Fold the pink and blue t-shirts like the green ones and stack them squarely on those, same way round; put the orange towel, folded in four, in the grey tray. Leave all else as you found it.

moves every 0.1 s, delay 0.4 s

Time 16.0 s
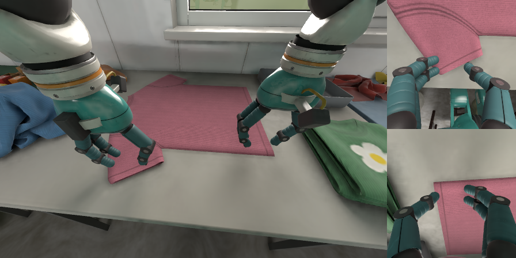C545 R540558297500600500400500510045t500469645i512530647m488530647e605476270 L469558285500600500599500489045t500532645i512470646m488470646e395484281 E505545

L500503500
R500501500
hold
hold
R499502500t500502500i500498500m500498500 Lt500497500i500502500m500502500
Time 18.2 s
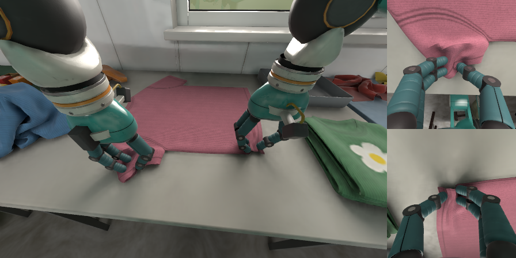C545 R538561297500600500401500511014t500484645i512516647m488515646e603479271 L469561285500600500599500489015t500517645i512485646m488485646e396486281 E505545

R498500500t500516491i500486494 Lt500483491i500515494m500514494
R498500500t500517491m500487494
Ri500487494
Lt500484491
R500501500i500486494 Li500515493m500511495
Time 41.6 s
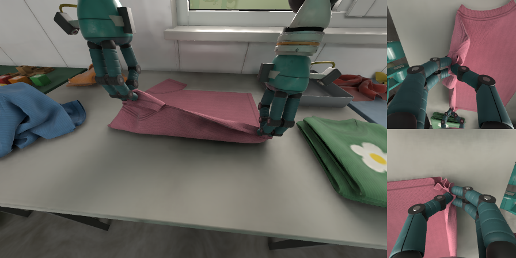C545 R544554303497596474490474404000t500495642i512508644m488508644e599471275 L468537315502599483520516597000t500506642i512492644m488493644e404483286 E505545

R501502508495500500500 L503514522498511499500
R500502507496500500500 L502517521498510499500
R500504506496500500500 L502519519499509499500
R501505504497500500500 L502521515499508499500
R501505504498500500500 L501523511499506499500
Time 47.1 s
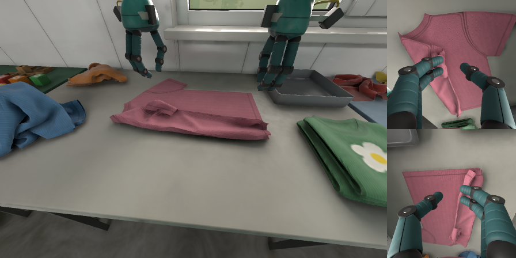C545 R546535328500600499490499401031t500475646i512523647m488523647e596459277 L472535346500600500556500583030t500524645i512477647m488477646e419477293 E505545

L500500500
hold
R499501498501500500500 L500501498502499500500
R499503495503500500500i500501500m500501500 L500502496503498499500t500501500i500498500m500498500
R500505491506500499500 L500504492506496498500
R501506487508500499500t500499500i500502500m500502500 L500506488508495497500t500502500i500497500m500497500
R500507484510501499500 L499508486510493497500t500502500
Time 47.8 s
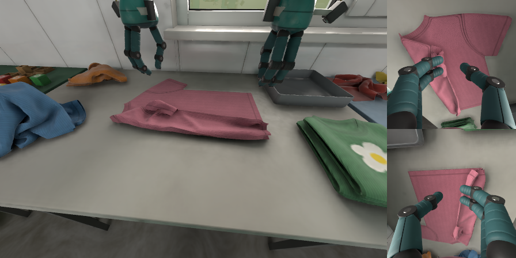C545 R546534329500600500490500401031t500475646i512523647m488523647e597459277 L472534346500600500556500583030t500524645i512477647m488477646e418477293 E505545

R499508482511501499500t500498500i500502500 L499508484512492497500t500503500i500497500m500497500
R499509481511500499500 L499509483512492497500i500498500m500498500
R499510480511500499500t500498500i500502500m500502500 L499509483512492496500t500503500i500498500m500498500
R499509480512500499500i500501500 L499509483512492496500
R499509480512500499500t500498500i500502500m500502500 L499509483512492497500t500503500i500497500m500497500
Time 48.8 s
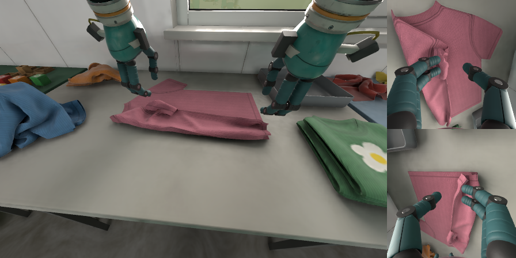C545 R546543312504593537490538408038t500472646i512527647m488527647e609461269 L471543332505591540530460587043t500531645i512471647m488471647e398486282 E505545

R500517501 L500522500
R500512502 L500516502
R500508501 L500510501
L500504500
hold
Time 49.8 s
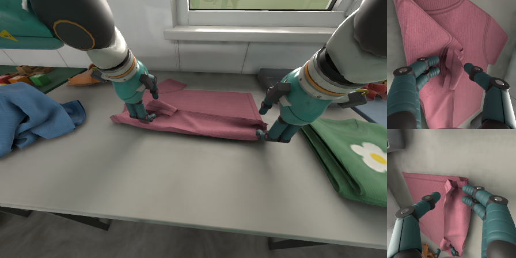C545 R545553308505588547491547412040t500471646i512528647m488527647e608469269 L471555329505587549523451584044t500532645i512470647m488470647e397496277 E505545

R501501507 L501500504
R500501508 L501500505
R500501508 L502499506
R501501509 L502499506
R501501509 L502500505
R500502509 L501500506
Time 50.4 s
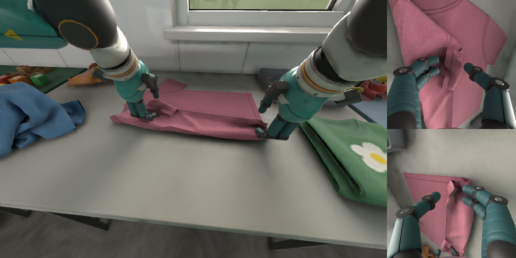C545 R546554312505588547491547412040t500471646i512528647m488527647e608469269 L472555331505587549523451584044t500532645i512470647m488470647e398496278 E505545

R501502509 L501500506
R501501509 L501500507
R501501509 L502500508
R500502509 L502499508
R501502509 L502499507
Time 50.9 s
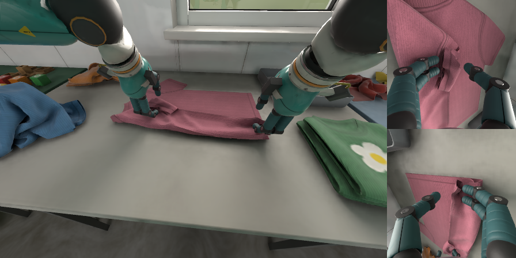C545 R546554316505588547491547412040t500471646i512528647m488527647e607469270 L472555334505587549523451584045t500532645i512470647m488470647e399495279 E505545

R501501508 L502500506
R501501507 L502500505
R500501504 L501500504
R500501502 L500500503
hold
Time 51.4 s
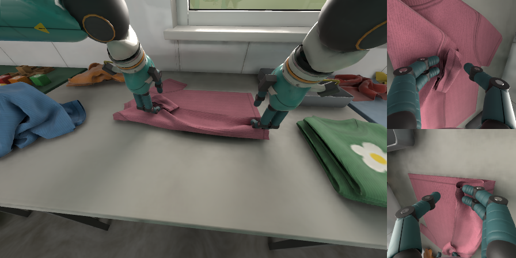C545 R547555321505588546491547412040t500471646i512528647m488527647e606469271 L473555337505587549523451584045t500532645i512470647m488470647e401495280 E505545

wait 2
L500499501
L500498501
R500500501 L500495503
L501494505
L501495508
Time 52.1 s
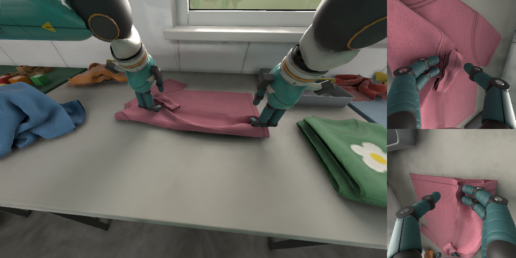C545 R547555322505588547491547412040t500471646i512528647m488527647e606469271 L474555339505587549523451584045t500532645i512470647m488470647e402495281 E505545

L502498510
L502499511
L502499511
L502499511
L501500511
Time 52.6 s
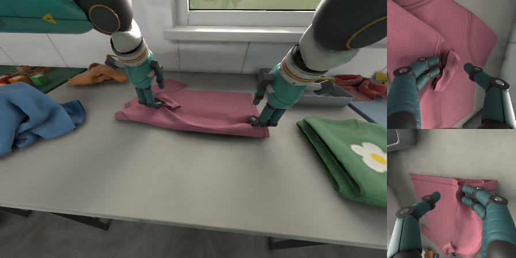C545 R547555322505588546491547412040t500471646i512528647m488527647e606469271 L474553342505587549523451584045t500532645i512470647m488470647e403494282 E505545

L501500511
L502500511
L502500511
L502500511
L501500510
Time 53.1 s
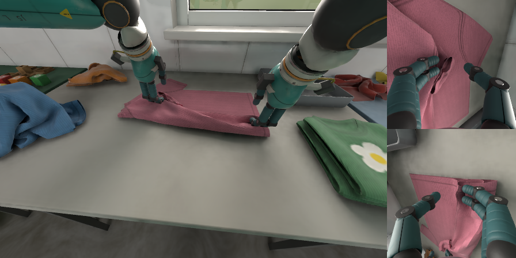C545 R547555322505588547491547412040t500471646i512528647m488527647e606469271 L475552348505587549523451584045t500532645i512470647m488470647e406493284 E505545

L501500509
L501500506
L501499503
hold
L500500501
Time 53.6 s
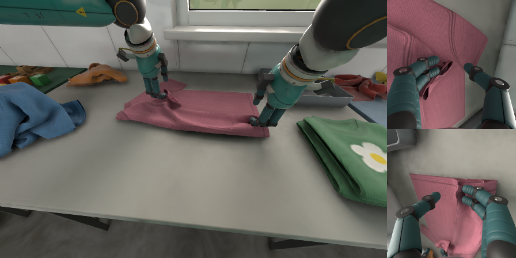C545 R547555322505588547491547412040t500471646i512528647m488527647e605469271 L476552353505587549523451584045t500532645i512470647m488470647e410493285 E505545

hold
hold
hold
hold
hold
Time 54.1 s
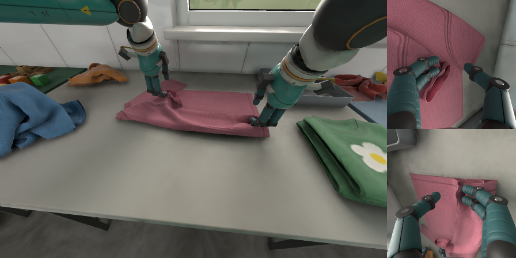C545 R547555322505588547491547412040t500471646i512528647m488527647e606469271 L476552355505587549523451584045t500532645i512470647m488470647e410493286 E505545

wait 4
L500500500499501501500
L501501500498502501500t500499500
L503501500495504502500
L504501500492506503500i500501500
L505501500490507504500t500499500m500501500
L506502500489508504500
L506502500488509505500t500496499i500503499m500503499
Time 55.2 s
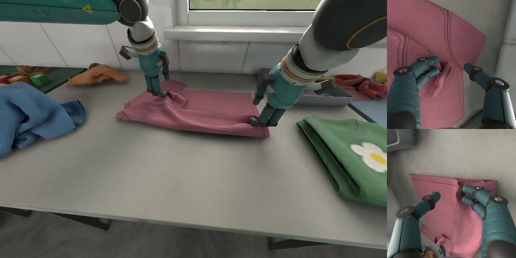C545 R547555322505588547491547412040t500471646i512528647m488527647e606469271 L477553354505589544528456585044t500531645i512470647m488470647e411492287 E505545

L505502500488509505500t500498500i500502500m500503500
L505504500488508504500t500496499i500503499
L504508500488508503500t500499500i500502500
L503510500488507502500t500497500i500502500m500502500
L502510500490506502500t500501500i500499500m500500501
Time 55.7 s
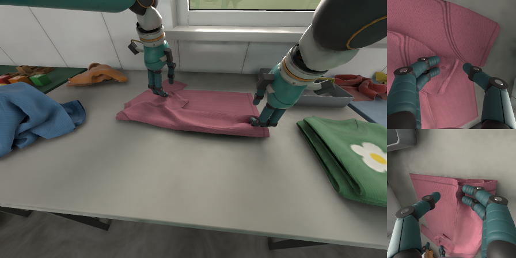C545 R547555322505588547491547412040t500471646i512528647m488527647e605469271 L479554354503597526543475587039t500528645i512472646m488472646e421489291 E505545

L502507500494504502500i500500501m500501500
L501505500496502501500
hold
Lt500500501
hold
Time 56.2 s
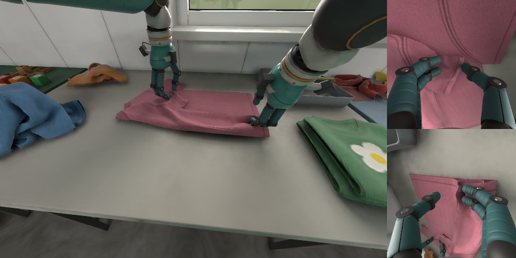C545 R547555322505588546491547412040t500471646i512528647m488527647e605469271 L481558353501600507554494584037t500527645i512473646m488473647e432488293 E505545

Li500500499
Rt500501500i500499500m500498500 Li500502499
R500500499t500502500m500499500 Lt500495499i500505499m500503500
R500501498t500504500i500497500m500497500 Lt500491497i500508498m500507498
Rt500505499i500496499m500496499 Lt500485495i500512497m500512497
R500501499t500504500i500497500 Lt500483494i500514496m500514496
R500500498t500504499i500497499m500496499 Lt500488496
Rt500508498i500494499m500493499 Lt500494499i500506499
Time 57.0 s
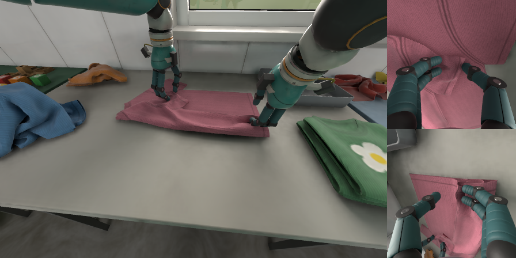C545 R547555322505588547491547412036t500473646i512526647m488526647e606469271 L481559353501600505554495584029t500523645i512478646m488477646e434488293 E505545

R500501499t500501500i500499500m500499500 Lt500500502i500502501m500502501
R500501498t500506498i500495499m500496499 Lt500503503i500499502m500499502
Rt500500501i500499501m500499501 Lt500504503i500498502
R500500499t500502500i500498500m500498500 Lm500499501
R499500498t500510497i500492498m500492498 Lt500503501i500498501m500498501
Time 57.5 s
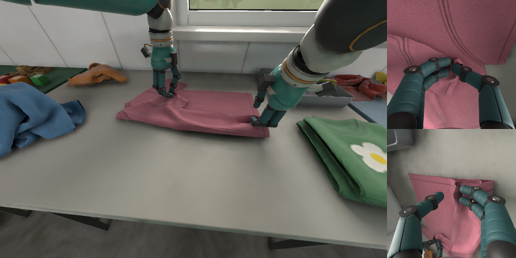C545 R547556321505588547491547412022t500481644i512521646m488519646e606470271 L481559353501600505554495584000t500508640i512491643m488490643e434488293 E505545

R499501498t500503501i500496500m500496500 Lt500505502i500496502m500496502
R500501498i500497501m500498501 Lt500501501i500499501m500499501
R500501498t500500501i500500501m500499501 Lt500495499i500503499m500503499
R500501497t500511496i500492497m500491497 Lt500486494i500510496m500510496
R500502495t500504500i500496500m500496500 Lt500479489i500517493m500517493
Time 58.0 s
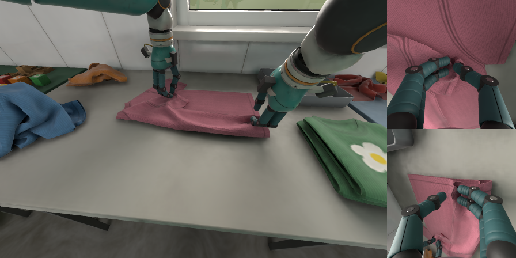C545 R547556320505588547491547412011t500487643i512516645m488515645e606470271 L481559353501600505554495584007t500512643i512489645m488488645e434488293 E505545

R500502496m500497501 Lt500482490i500515493m500515493
Rt500500503i500499502m500499502 Lt500488494i500512495m500512495
Rt500502501i500497501m500497501
Rt500504500i500496500m500495500 Lt500490495
Rt500505500i500495500m500494500 Lt500489494i500511495m500511495
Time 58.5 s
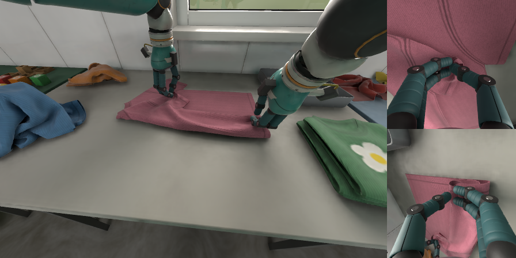C545 R547557318505588547491547412002t500491644i512511645m488509645e606471270 L481559353501600505554495584000t500501639i512497642m488496642e434488293 E505545

Ri500495500m500494500 Lm500512495
Rt500504500i500495500m500495500 Lt500488494
Rt500504500i500494500 Li500512494
Rt500507497i500495498m500493497 Lt500488493m500512494
Rt500518490i500487493m500485492 Lt500487493i500513494m500513494
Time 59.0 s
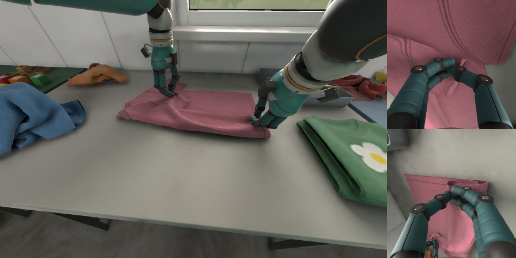C545 R547557318505588547491547412000t500494646i512507647m488505647e606471270 L481559353501600505554495584000t500499639i512498643m488496643e434488293 E505545

Rt500526484i500480489m500478488
Rt500526483i500480488m500477487 Lt500487492
Lt500486492i500514493m500514493
Ri500481489m500480488
Rt500523485
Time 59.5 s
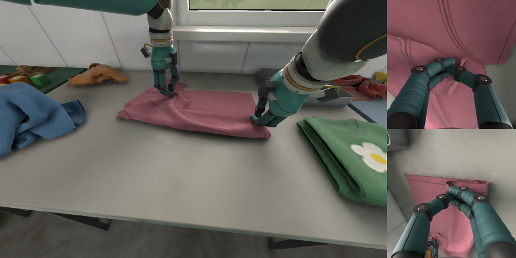C545 R546557318505588547491547412000t500498645i512502646m488502647e606471270 L481559353501600505554495584000t500499640i512498644m488497644e434488293 E505545

Rt500495501i500503501m500504500 Lt500486491m500515493
R500499500499500500500t500494501m500505501 L499499500
R500497500498500500500i500503501 L498497499m500514493
R499495501496500500500t500495500i500503500m500504500 L497493497t500493496i500508496m500508496
R499493501494500500500t500494500i500505500m500506500 L496490496t500506502i500497500m500498500
R499491501493500501500t500490500i500510500m500510500 L495488495t500515504i500488502m500490502
R498491501493500501500t500495500i500506500m500506500 L494488494t500513504i500490502m500492502
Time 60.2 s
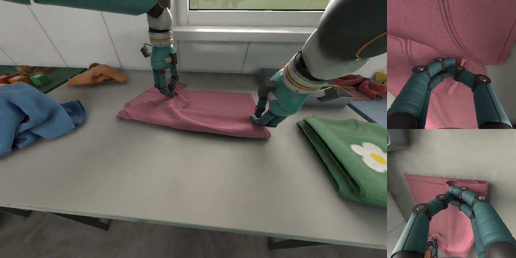C545 R546556318505589545491545411000t500495645i512504647m488503647e606470271 L480558353501600505554495584000t500499641i512499644m488497644e433488293 E505545

R497494501493500501500t500494500i500507500m500507500 L492491493499498500500t500513504i500490502m500491502
R497496500493500500500i500504500m500504500 L490495491499496500500
R497498500494500500500t500498501i500502500m500502500 L489498490499494500500m500497500
R496499500494500501500 L489499489499494500500
R496500499494500501500 L488500488498494500500
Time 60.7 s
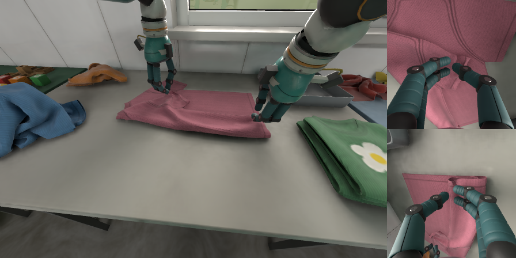C545 R545552318503594534490534407009t500486645i512513646m488512647e605465272 L478553350501600505553495585007t500513645i512488646m488489646e426486293 E505545

R496500500494500501500m500501500 L488500489498494500500i500499500m500499500
R496500500494500500500 L488501489498493500500
R496500500495500500500 L488500489499493500500
R496500500495500501500 L488500489499494500500
R496500499494500501500t500499500i500501500 L488500489499494500500t500501500
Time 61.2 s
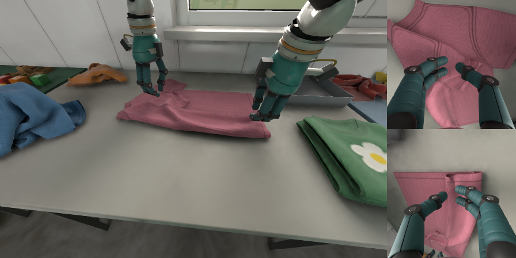C545 R544552318502597523490523403014t500484646i512515646m488515647e602464274 L471552344500600503543497590013t500516646i512485647m488486647e418486291 E505545

R497500500494500500500 L487500489498494500500
R497501500494500500500 L488501490499493500500
R496505499494500501500 L491505491499493500500
R496509498494500501500 L494510491499494500500
R498512498494500500500e492506504 L496513493499494500500
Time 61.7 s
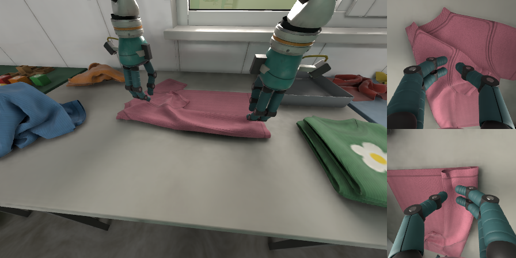C545 R541552318501599512490512401015t500484646i512515647m488515647e599465275 L464552338500600501531499595014t500517646i512485647m488485647e409487288 E505545

R498514497495500500500e493506503 L497514493500494500500
R498510495496500501500 L498509491500496500500
R499505492 L497504487
R500502491 L497501484
R500501490 L497501483
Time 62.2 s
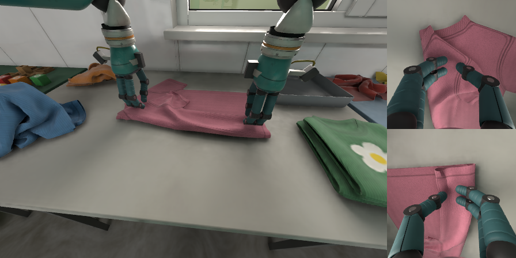C545 R540557316500600502489502401015t500483646i512516647m488515647e596468277 L461557334500600500520500598015t500517646i512485647m488485647e405489285 E505545

R499500490 L498500483
R499500490 L498500484
R499500491 L498500484
R499500491 L497500484
R499500490 L497500484
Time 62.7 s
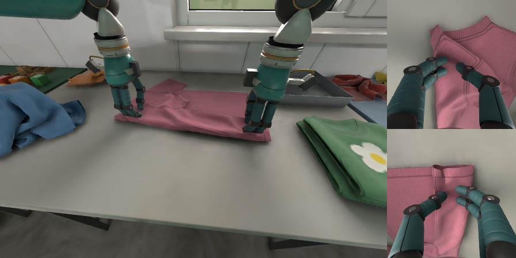C545 R539558312500600500489500401015t500483646i512516647m488515647e597469276 L460558326500600500519500598015t500517646i512485647m488485647e400490282 E505545

R499500491 L498500484
R499500492 L498500486
R500500493 L498500488
R500500495 L499500491
R500500497 L500500495
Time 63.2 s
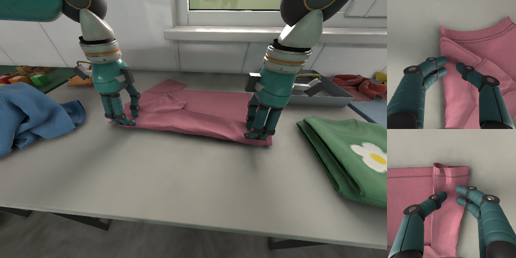C545 R539558306500600500489500401015t500483646i512516647m488515647e599469276 L458558316500600500519500598015t500517646i512485647m488485647e395490278 E505545

L500500498
hold
hold
hold
L500499501
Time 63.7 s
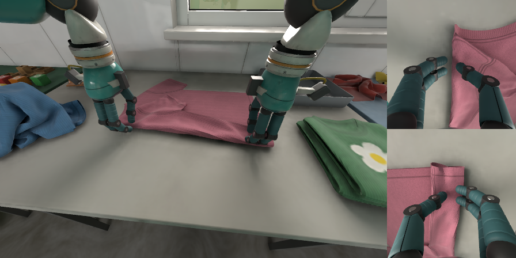C545 R539558304500600500489500401015t500483646i512516647m488515647e599468275 L458558313500600500519500598015t500517646i512485647m488485647e393490277 E505545

L500496501
L501492501
L502490501
L502489503500499500500
L503490506
L505494510500498500500
L507498512500498500500
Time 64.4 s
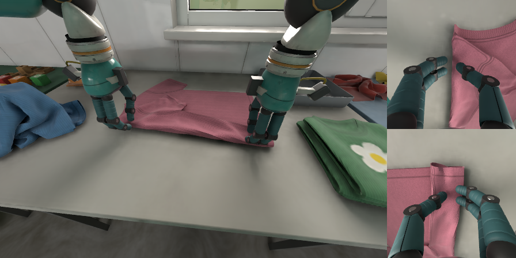C545 R538558304500600500489500401015t500483646i512516647m488515647e599468275 L458555314500600500519500598015t500517646i512485647m488485647e393489277 E505545

L507499514500498500500
L507500514500498500500
L507500514500497500500
L508500514501497500500
L507500514501497500500
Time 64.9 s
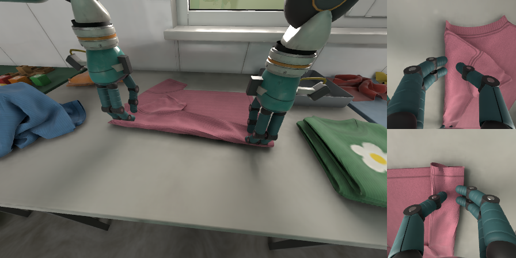C545 R538558304500600500489500401015t500483646i512516647m488515647e599468275 L461553320500600500515501599015t500517646i512485647m488485647e397488281 E505545

L507501513500498500500
L505505509
L503511503500499500500
L500515500
L499514498
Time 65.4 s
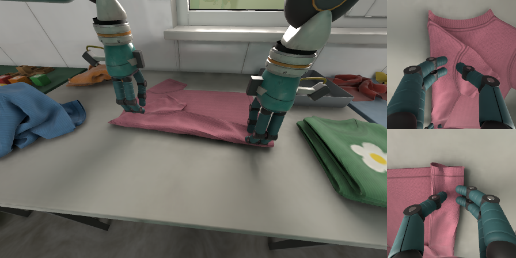C545 R538558304500600500489500401015t500483646i512516647m488515647e599468275 L465553327500600500511500599015t500517646i512485647m488485647e404489284 E505545

L499509492
L499504487
L498501485
L497500485
L497500485
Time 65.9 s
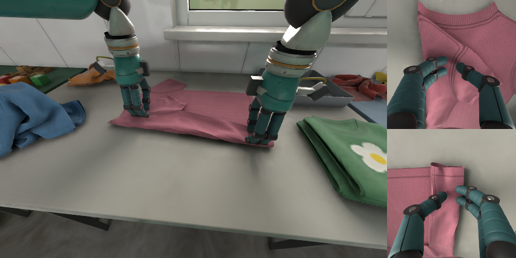C545 R538558304500600500489500401015t500483646i512516647m488515647e599468275 L466559326500600500510500599015t500517646i512485647m488485647e404492283 E505545

L497501485
L498500486
L498500488
L499500491
L499500495
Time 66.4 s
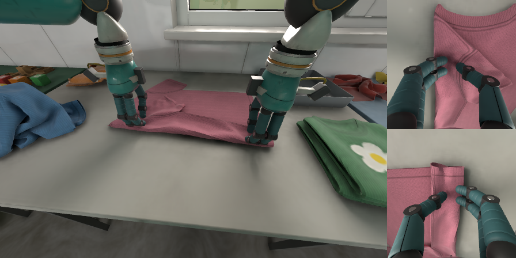C545 R538558304500600500489500401015t500483646i512516647m488515647e599468275 L464559318500600500510500599015t500517646i512485647m488485647e400492280 E505545

L500500498
hold
hold
hold
R500496500 L500496500
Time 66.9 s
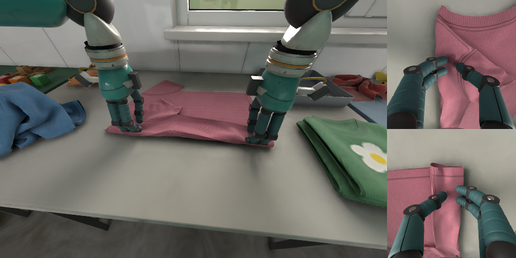C545 R539558304500600500489500401015t500483646i512516647m488515647e599468275 L464559314500600500510500599015t500517646i512485647m488485647e398493279 E505545

R500492501t500499500i500501500m500501500 L500492500t500501500i500499500m500499500
R501484502 L500484502e498488503
R501479502t500498500i500502500m500502500 L500477503t500502500i500498500m500498500
R503475508 L501473509500501500500m500498500
R504475514t500498500i500502500m500502500 L501475515500502500500t500502500i500498500m500497500
R506478521 L501477524500503500500m500498500
R508483526t500498500i500502500m500502500e496490503 L501482529500504500500t500502500i500498500m500498500
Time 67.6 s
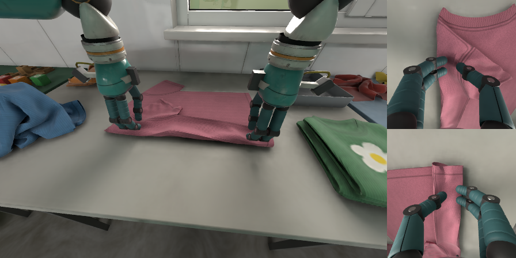C545 R539553305500600500489500401017t500483646i512516647m488516647e600465275 L464554314500600500510500599016t500518646i512484647m488484647e397488280 E505545

R509486528e494491504 L501485531500504500500
R508486528t500498500i500502500m500502500 L501486531500504500500t500502500i500498500m500498500
R508485528 L501485532500504500500
R508486527500499499500t500498500i500502500m500502500 L501486531500504500500t500502500i500498500m500498500
R508486528 L501486531501504500500i500498500
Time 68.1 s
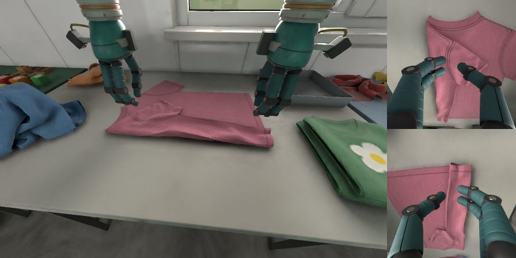C545 R542542315499600500489500401022t500480646i512519647m488519647e600459275 L464542325500600500515500599022t500520646i512482647m488481647e402482285 E505545

R508485528i500502500m500502500 L501486531501504500500i500498500m500498500
R507488525t500499500 L501487528500504500500
R506490522 L501489524500504500500
R505493515 L501492517
R503495509 L500495510501501501500
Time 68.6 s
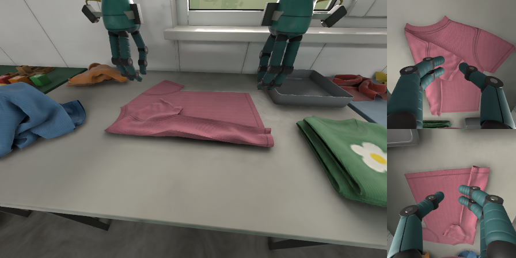C545 R546534330500600499490499401027t500477646i512521647m488521647e595457278 L465534342500600500523500597026t500523646i512479647m488479647e412477291 E505545

R501497504
R500499501 L500499501
hold
hold
R500499500 L500499500
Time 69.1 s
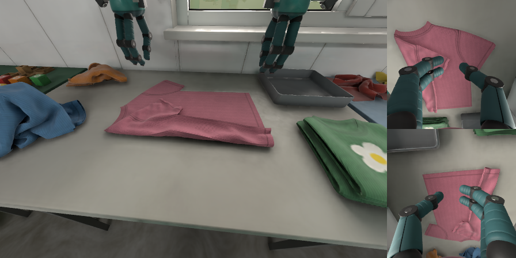C545 R549529338500600500490500401029t500477646i512522647m488522647e592457279 L465530352499600500527501596028t500523646i512478647m488478647e418474294 E505545

R500498500 L500498500
R500498500e506499503 L500498500e493505504
R500499500501500500500e510502505 L500499500e490509507
Re512507506 L499501500500500500500e489513509
R500492502e511505505 Le490509509
Re510510506 Le492513510
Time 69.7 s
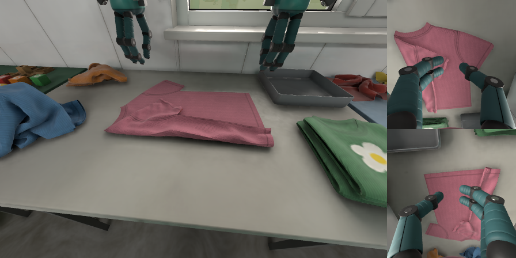C545 R549527339500600500490500401029t500477646i512522647m488522647e592456280 L465527352500600500527500596028t500523646i512478647m488478647e418473294 E505545

Re510512506 Le492515510
Re509513506 Le494515510
R500498500e507514505 L501498500e496515509
R500499500e505514504 L501499500e497515508
Re504514504 Le498514507
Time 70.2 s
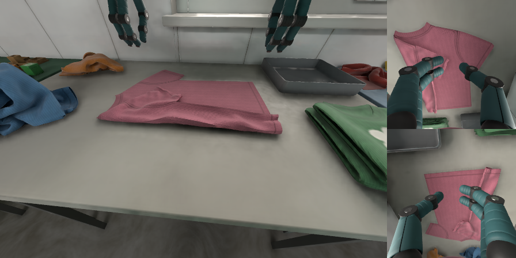C545 R549514340500600501490501401029t500477646i512522647m488522647e598447284 L465514353500600500527500596028t500523646i512478647m488478647e413467301 E505545

R501500500e503515504 Le499514507
Re502514503 L500500500e500514506
R500500500e501513503 Le500513505
R500500501e500510503 L500500500e501510504
R500502500499500500500e500508502 Le501508503
